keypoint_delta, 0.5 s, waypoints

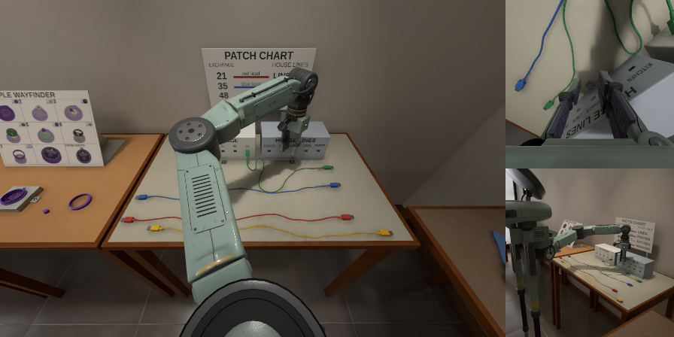R 143 445 562, -1 100 0, -72 0 69, 30. Base. Head 0 45. Camera 550, 0 70 71, 100 0 0

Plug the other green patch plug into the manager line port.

R632519496473501486527501515
